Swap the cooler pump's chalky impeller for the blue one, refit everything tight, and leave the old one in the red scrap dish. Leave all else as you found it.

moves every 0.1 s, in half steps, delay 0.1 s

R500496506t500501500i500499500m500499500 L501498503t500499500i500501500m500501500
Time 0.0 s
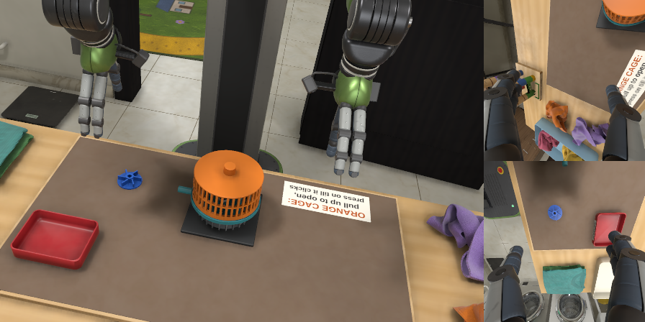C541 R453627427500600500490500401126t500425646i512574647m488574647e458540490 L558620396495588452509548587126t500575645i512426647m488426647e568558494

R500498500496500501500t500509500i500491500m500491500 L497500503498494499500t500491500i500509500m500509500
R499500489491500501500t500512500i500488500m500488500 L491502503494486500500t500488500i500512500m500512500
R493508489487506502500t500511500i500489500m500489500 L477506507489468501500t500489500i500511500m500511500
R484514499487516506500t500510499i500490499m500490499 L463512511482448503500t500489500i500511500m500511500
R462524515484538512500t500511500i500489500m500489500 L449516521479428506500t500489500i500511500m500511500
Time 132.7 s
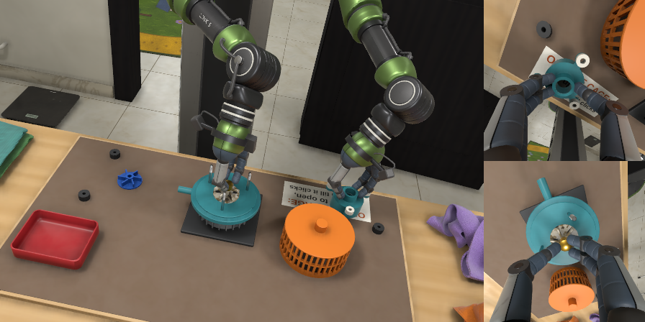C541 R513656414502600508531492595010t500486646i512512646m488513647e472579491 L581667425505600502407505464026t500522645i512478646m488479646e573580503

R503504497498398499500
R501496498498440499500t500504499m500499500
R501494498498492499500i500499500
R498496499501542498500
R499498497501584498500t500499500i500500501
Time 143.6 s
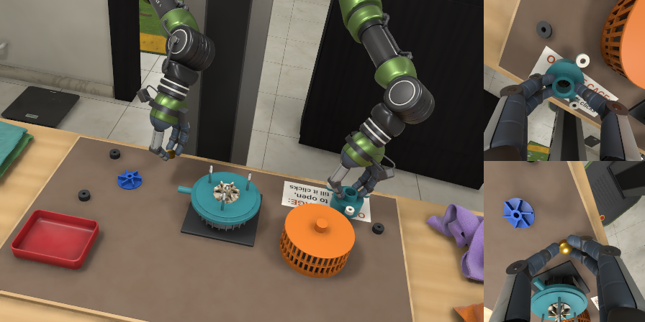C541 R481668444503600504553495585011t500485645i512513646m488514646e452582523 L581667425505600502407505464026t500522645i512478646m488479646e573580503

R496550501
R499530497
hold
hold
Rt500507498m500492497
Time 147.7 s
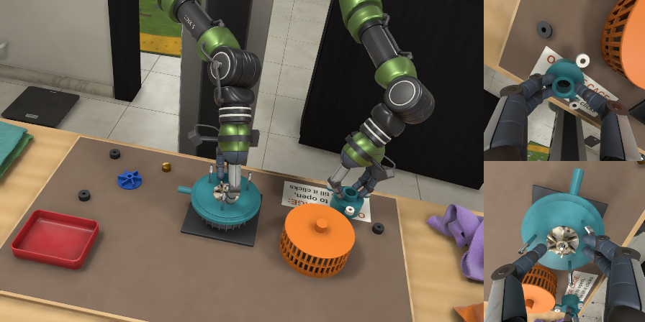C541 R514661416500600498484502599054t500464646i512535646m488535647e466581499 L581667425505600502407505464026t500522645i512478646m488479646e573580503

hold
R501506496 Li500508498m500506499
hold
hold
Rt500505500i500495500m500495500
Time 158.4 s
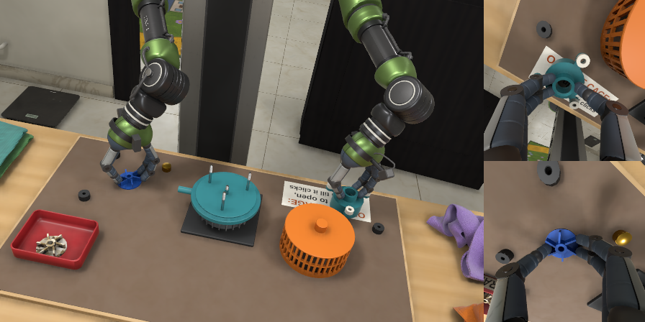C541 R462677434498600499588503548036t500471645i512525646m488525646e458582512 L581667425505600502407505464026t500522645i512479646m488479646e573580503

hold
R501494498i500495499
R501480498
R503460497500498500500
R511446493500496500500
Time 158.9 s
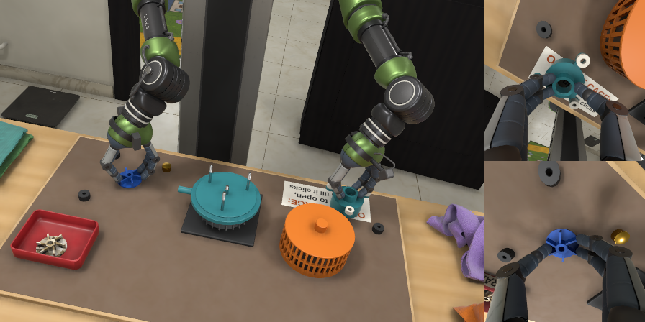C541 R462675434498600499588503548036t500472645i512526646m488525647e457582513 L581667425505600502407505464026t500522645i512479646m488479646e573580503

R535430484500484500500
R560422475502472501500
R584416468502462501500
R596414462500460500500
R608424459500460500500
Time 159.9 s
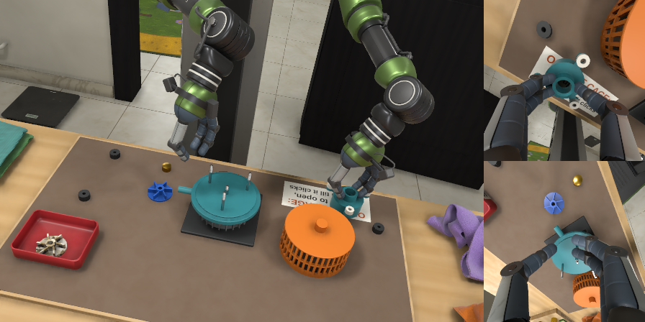C541 R497646422498600498561503580021t500480644i512519646m488518646e463582504 L581667425505600502407505464026t500522645i512479646m488479646e573580503

R513504494501498498500t500504500i500496500m500495500
Rt500505500i500496500
Rt500504500i500496500m500496500
Rt500504500i500496500m500495500
R499506496t500504500i500496500
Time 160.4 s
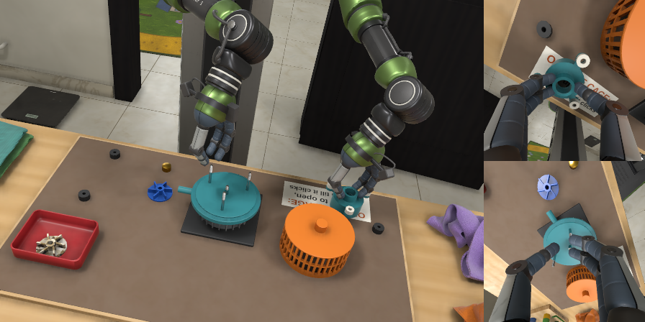C541 R504645420499600498558503581012t500485645i512515646m488513646e466581501 L581667425505600502407505464026t500522645i512479646m488479646e573580503

R499504496t500504500i500496500m500495500 L501504496
Rt500504500i500496500m500495500
Rt500504500i500496500m500495500
R498504499t500494500i500505500m500508500
R487504502500502500500t500485500i500515500m500518500
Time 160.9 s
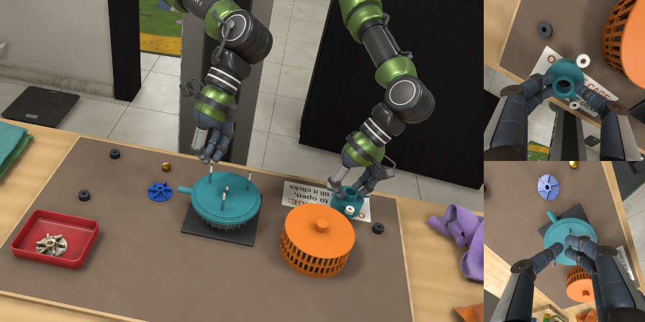C541 R503645420499600498558503581001t500490645i512509646m488506647e466581501 L581667425505600502407505464026t500522645i512479646m488479646e573580503

R468506507500504500500t500479500i500520500m500523500
R437510513500508500500
R413522522500514500500
R403554526500524500500i500504500
R410588524502534501500
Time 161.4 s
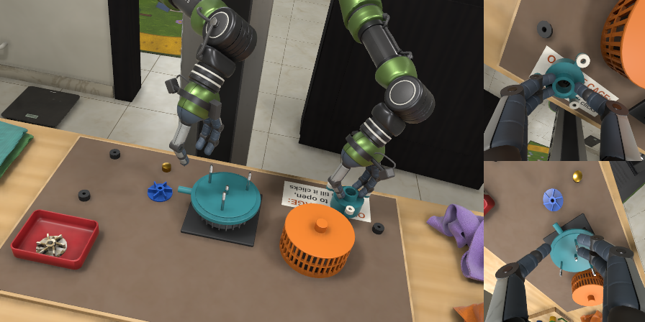C541 R494646422499600498562503578041t500470645i512528646m488528647e461582506 L581667425505600502407505464026t500522645i512479646m488479646e573580503

R434610516502536501500
R457610509501534503500
R480586502499522502500
R492558499499512502500
R498532499
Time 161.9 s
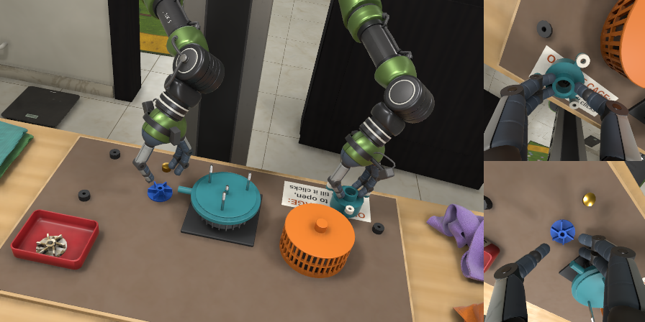C541 R480666426498600499579502561044t500469645i512529646m488530647e461582506 L581667425505600502407505464026t500522645i512479646m488479646e573580503

R498518499
hold
hold
L499506496
hold
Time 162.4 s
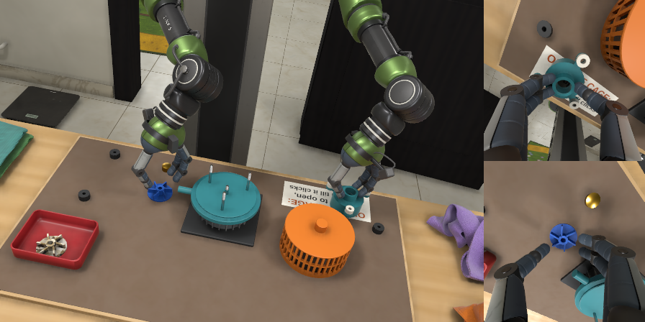C541 R479670427498600499580503560044t500469645i512530646m488530647e461582505 L581667425505600502407505464026t500522645i512479646m488479646e573580504

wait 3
R501508498t500499500i500501500m500501500
R501526498501502498500t500497500i500504500m500504500
R501542498
R501544498
R501536498i500501500m500501500
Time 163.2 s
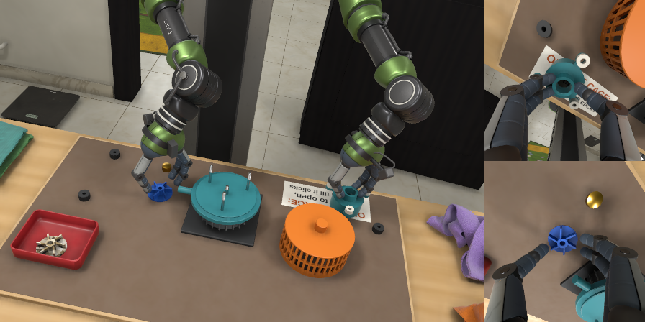C541 R479674427498600499581502559049t500467645i512532646m488533647e462582504 L581667425505600502407505464026t500522645i512479646m488479646e573580503

hold
hold
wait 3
Rt500505500i500495500m500495500
hold
Rt500505500m500495500
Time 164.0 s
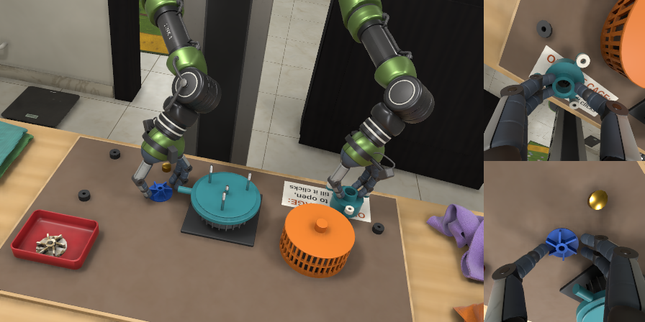C541 R480677427498600499581502559048t500467645i512532646m488532647e462582502 L581667425505600502407505464026t500522645i512479646m488479646e573580503

Rt500505500i500495500m500495500
Rt500505500i500495500m500495500
Rt500505500m500495500
Rt500505500i500495500m500495500
Rt500501500i500499500m500499500
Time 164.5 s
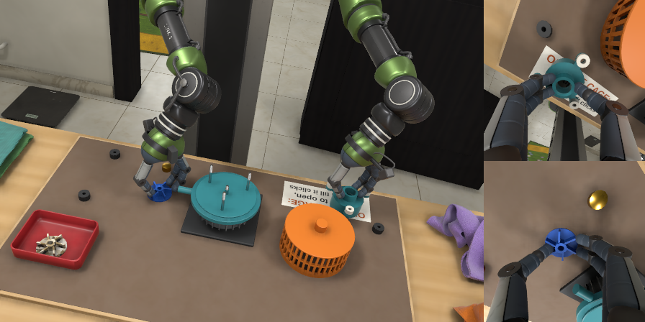C541 R480677427498600499581502559033t500475646i512525647m488525647e462582502 L581667425505600502407505464026t500522645i512479646m488479646e573580503

Rt500503499i500497499m500497499
Rt500507497i500495498m500495498
Rt500507498
Rt500507498i500495499m500494499
hold
R501506496
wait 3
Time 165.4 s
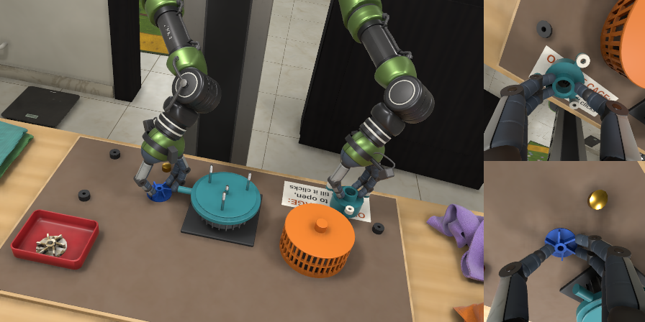C541 R480677427498600499581502559030t500476645i512524646m488524647e463582502 L581667425505600502407505464026t500522645i512479646m488479646e573580503

R499494497
R499480497
R501460496
R504442495500496500500
R513418494500486500500
R524398491500474500500
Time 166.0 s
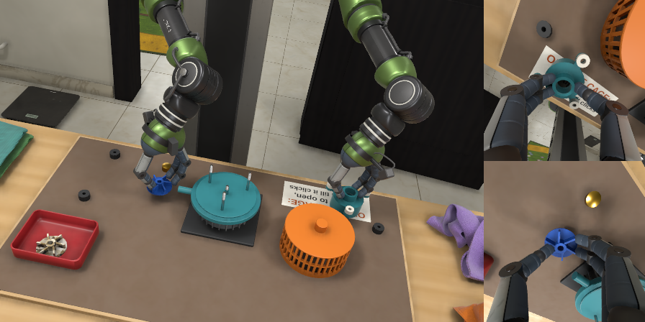C541 R480670427498600499580502560030t500476645i512524646m488524647e461582505 L581667425505600502407505464026t500522645i512479646m488479646e573580503

R545390483500464500500
R569398474500460500500
R600430465500466500500
R620464459502472501500
R623488458502480501500
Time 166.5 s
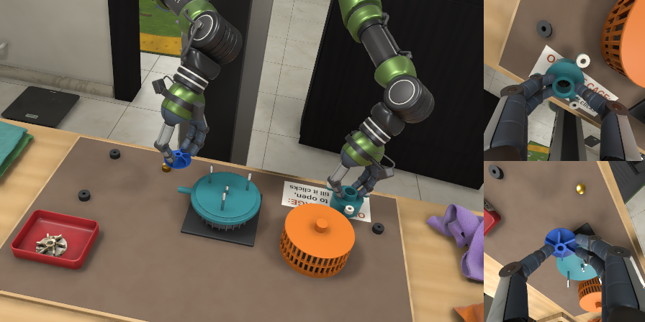C541 R491647423499600498563503577030t500476645i512524646m488524647e461582507 L581667426505600502407505464026t500522645i512479646m488479646e573580503

R608500463500484500500
R578504473501490498500
R550504482501494498500
R525504489
hold
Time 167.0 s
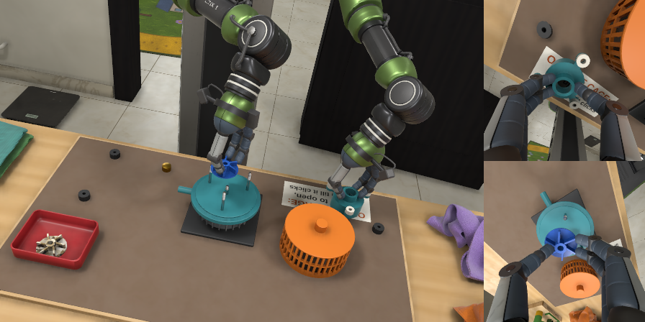C541 R513645416498600498554502584030t500476645i512524646m488524647e471580495 L581667425505600502407505464026t500522645i512479646m488479646e573580504

R504504495
R501504496500498500500
hold
R499506496500500500500
hold
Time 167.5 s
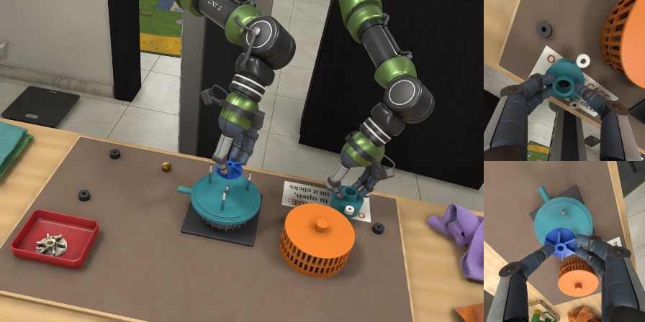C541 R514645416499600498553502585030t500476645i512524646m488524647e472579494 L581667425505600502407505464026t500522645i512479646m488479646e573580503

hold
hold
R501524498
R503544499
R503554499
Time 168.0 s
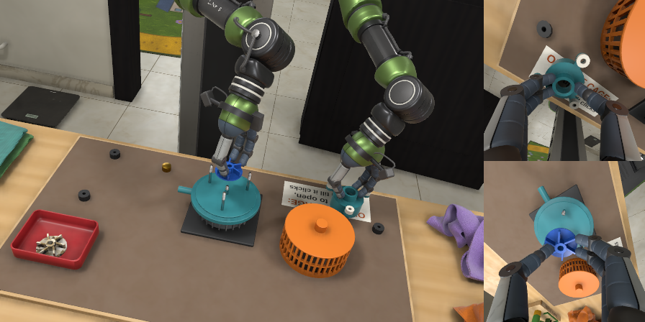C541 R514647416499600498553502585030t500476645i512524646m488524647e472579494 L581667425505600502407505464026t500522645i512479646m488479646e573580504

R503552499
R501548498
R501544498
R501538496
R501532496
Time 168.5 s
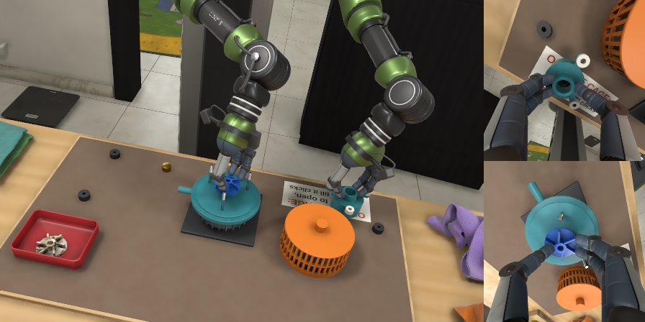C541 R515657416499600498553502585030t500476645i512524646m488524647e474579492 L581667425505600502407505464026t500522645i512479646m488479646e573580504

R501528496
R499524497
R501518496
R499514496
hold
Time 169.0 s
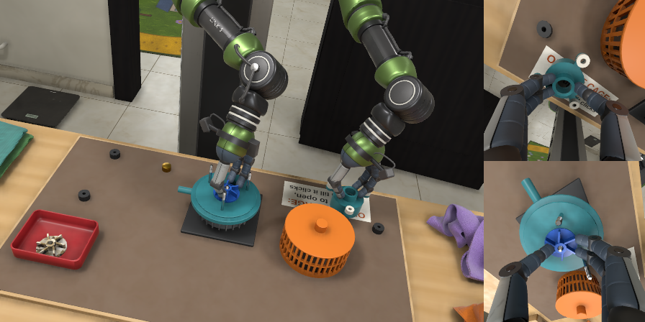C541 R515662416499600498553502585030t500476645i512524646m488524647e475578491 L581667425505600502407505464026t500522645i512479646m488479646e573580504

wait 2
Rt500503499i500497499m500497499
Rt500501500i500499500m500499500
Rt500498500i500502500m500502500
R501504498t500497500i500503500m500503500
R501494498t500496500i500504500m500504500
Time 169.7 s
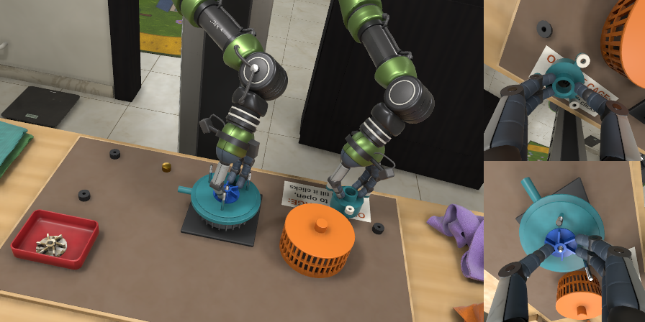C541 R515662416499600498553502585033t500475645i512525646m488525647e475578491 L581667425505600502407505464026t500522645i512479646m488479646e573580504

R501482498t500492500i500507500m500508500
R501466496t500491500
R501454498t500494500
R499446497
R494446500i500501500
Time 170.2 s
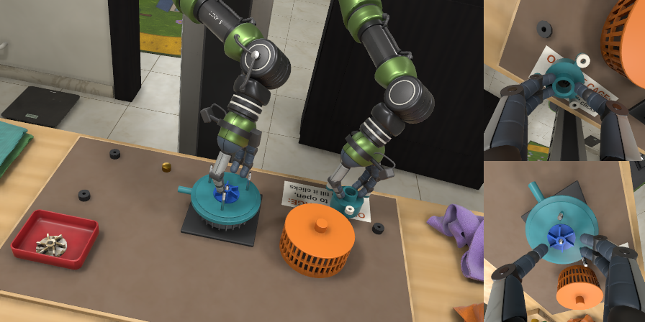C541 R515654416499600498553502585050t500466645i512532646m488533647e473579493 L581667425505600502407505464026t500522645i512479646m488479646e573580503

R471458518
R444472543503500499500
R418488566
R403502580503500497500
R398526583505500497500
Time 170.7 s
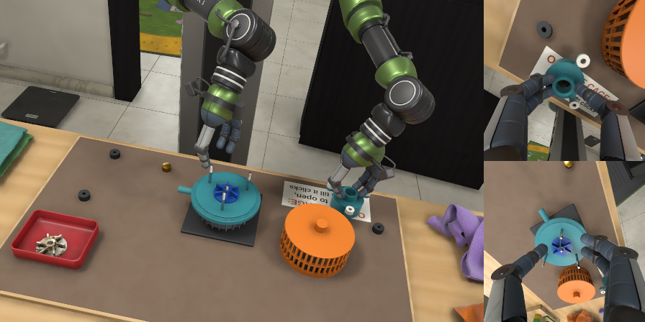C541 R504646425500600499553501585050t500466645i512533646m488533647e465582503 L581667425505600502407505464026t500522645i512479646m488479646e573580503

R401550578505500497500
R413578567507500498500
R427598556508500496500
R444602545508500496500
R457592536506500496500
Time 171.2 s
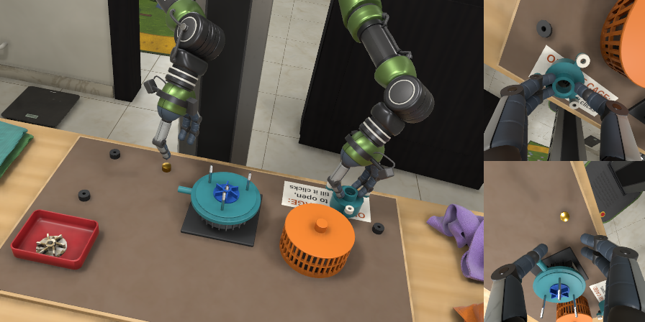C541 R484660441503600504553496585050t500466645i512533646m488533647e452582521 L581667425505600502407505464026t500522645i512479646m488479646e573580503

R472570522
R486548510503500499500
R495528503
hold
R499508497
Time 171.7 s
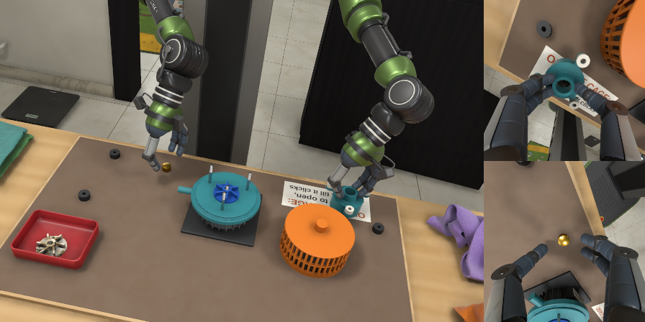C541 R480672446504600506553493584050t500466645i512533646m488533647e452582524 L581667425505600502407505464026t500522645i512479646m488479646e573580503

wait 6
R501504498
hold
hold
R501520498t500508500i500492500m500491499
R501536496t500511500i500488500m500488499
R501538496t500511500i500488500m500488500
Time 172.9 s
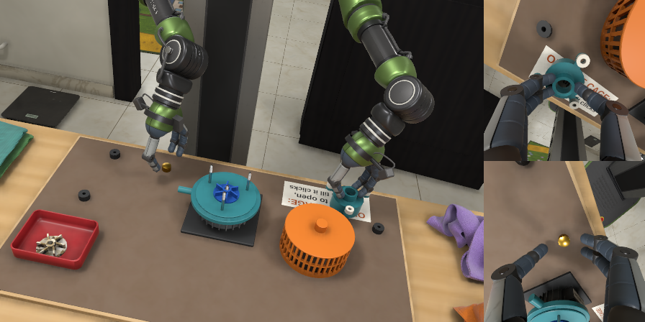C541 R480673446504600506553493584048t500467645i512531646m488532647e452582523 L581667425505600502407505464026t500522645i512479646m488479646e573580503

R501530498t500511500i500488500m500489500
R501518498499498502500t500511500i500488500m500489500
Rt500511500i500493500m500490500
R500508500500500500500t500503499i500498499m500498499
Rt500506497i500496498m500496498
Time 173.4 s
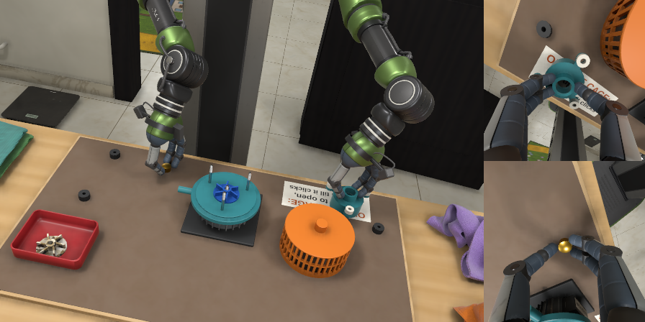C541 R480677445503600505552494585015t500482645i512514647m488514647e453582521 L581667425505600502407505464026t500522645i512479646m488479646e573580503

Rt500509496i500493497m500494497
hold
hold
Rt500507498
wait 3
R501492498
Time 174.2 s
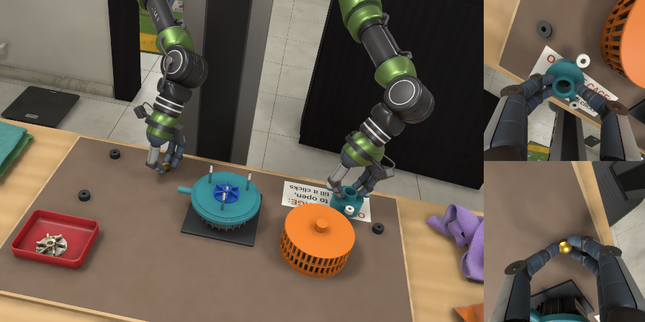C541 R480678446504600505553493585012t500484644i512513646m488513646e453582521 L581667425505600502407505464026t500522645i512479646m488479646e573580503

R501476498
R504454495
R507436490
R525414474
R543398457
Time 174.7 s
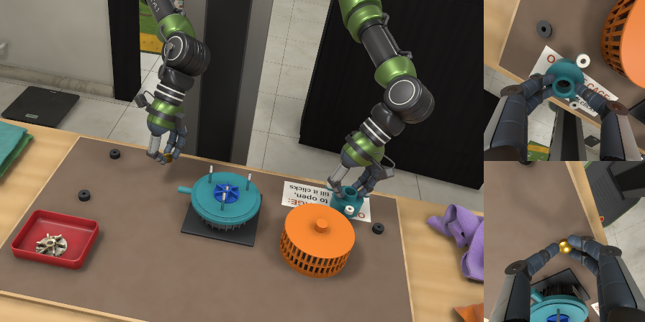C541 R481668445504600505553493585012t500484644i512513646m488513646e452582524 L581667425505600502407505464026t500522645i512479646m488479646e573580503

R564394439
R578402426
R593430412
R602460405
R602486407
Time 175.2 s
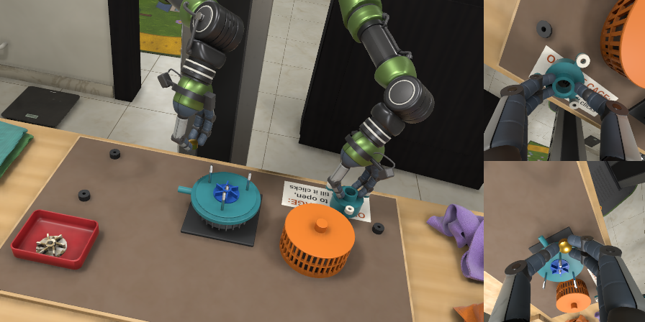C541 R497647430504600505553494585012t500484644i512513646m488513646e457582513 L581667425505600502407505464026t500522645i512479646m488479646e573580503

R591498414
R566504437
R543504459
R522506478
R511504487
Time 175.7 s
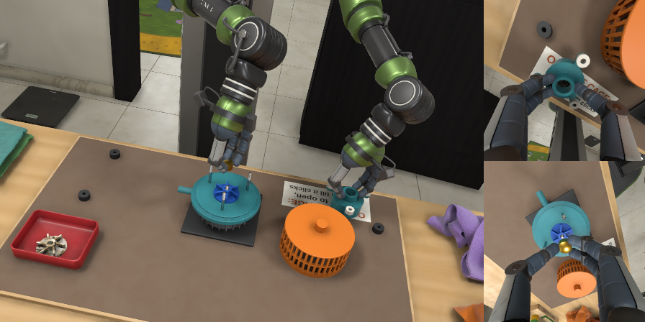C541 R513646416503600506553493585012t500484644i512513646m488513646e471579493 L581667425505600502407505464026t500522645i512479646m488479646e573580504

hold
hold
hold
hold
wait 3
R499522496
